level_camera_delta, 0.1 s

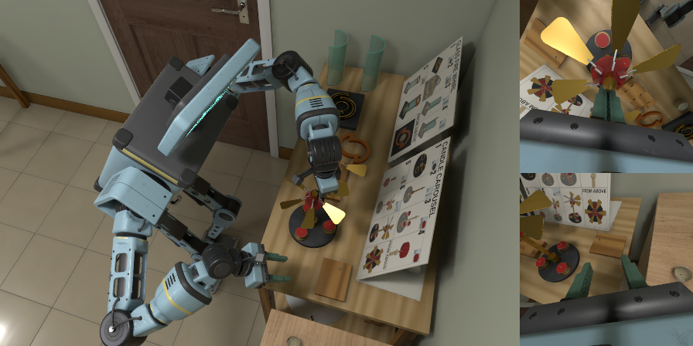R -15 1157 450, 80 60 10, 13 0 -99, 49. L 105 1104 662, 1 100 0, -22 0 98, 2. Base. Camera 1311, -6 83 56, 100 7 0

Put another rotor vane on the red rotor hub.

L500505500500501500498
